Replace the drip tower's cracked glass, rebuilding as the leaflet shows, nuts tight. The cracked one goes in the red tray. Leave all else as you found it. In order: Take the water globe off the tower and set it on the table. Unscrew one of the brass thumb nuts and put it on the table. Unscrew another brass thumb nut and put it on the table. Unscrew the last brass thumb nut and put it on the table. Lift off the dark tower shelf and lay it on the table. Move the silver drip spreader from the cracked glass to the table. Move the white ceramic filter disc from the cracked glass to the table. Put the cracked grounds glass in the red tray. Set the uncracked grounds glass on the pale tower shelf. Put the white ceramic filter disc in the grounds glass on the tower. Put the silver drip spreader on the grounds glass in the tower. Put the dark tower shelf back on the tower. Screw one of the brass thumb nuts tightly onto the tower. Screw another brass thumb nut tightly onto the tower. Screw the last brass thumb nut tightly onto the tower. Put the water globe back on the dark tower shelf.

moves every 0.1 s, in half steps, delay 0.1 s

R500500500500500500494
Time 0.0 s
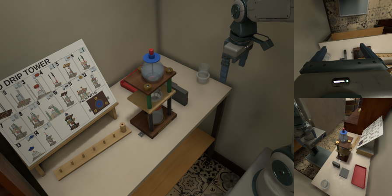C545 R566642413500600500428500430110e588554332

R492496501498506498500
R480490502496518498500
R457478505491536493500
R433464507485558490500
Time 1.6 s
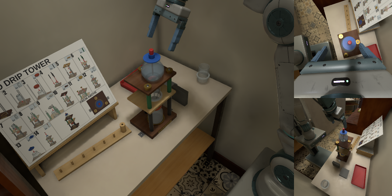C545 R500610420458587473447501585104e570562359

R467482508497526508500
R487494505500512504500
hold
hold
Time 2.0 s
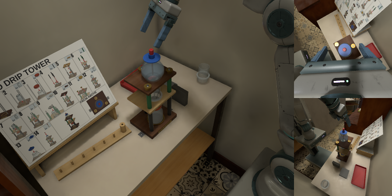C545 R494607421450584479462501592104e569562358

hold
hold
R500510500
R500524502
R500546502
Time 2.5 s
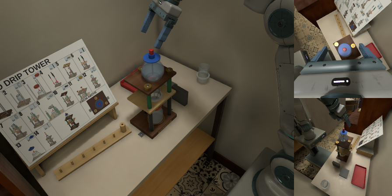C545 R494608421450584479462500592104e569562358

R500564504502500500500
R500576502
R500580502
R500576504
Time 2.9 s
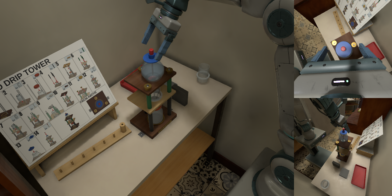C545 R494622422450584479462500592104e569562358

R500572504
R500566502
R500558500
R500544500
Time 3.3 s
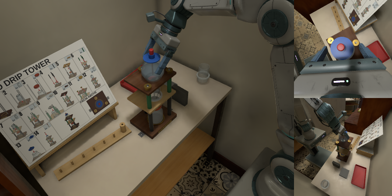C545 R494636422450584479462500592104e568563361

R500532500
R500518500
hold
hold
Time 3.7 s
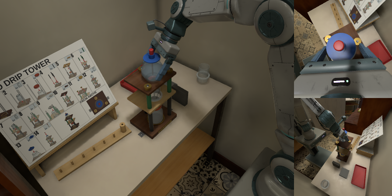C545 R494642422450584479462500592104e567564362

hold
R500498500500500500494
hold
R500500500500500500494
hold
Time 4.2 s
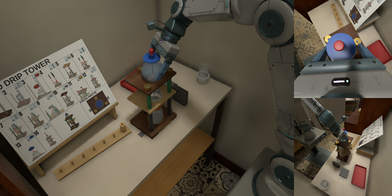C545 R494642422450584480462500592093e567564362

R500500500500500500494
hold
R500500500500500500494
hold
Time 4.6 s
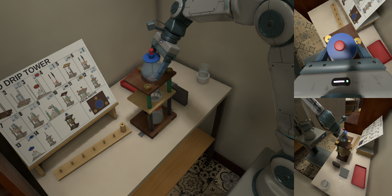C545 R494642422450584479462500592086e567564362

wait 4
R500490500
R500478500
R500462500
R504454502
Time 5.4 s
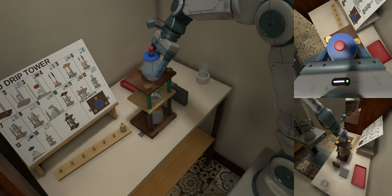C545 R494639422450584479462500592086e567564362

R521446512500502500500
R541444525500504500500
R568454540500506502500
R585472552500508502500
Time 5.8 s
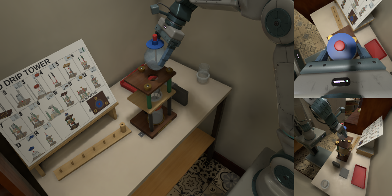C545 R500628426450584481463499593086e569563360

R592500559500508500500
R590526556500510500500
R579558549500510500500
R570578544500510500500
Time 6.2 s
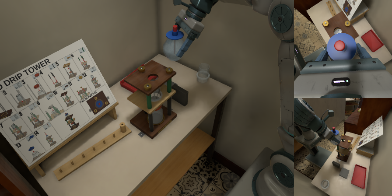C545 R518630437448584484469499595086e574563363

R556592536500508500500
R549598532500508500500
R545602529500508500500
R543602529500510500500
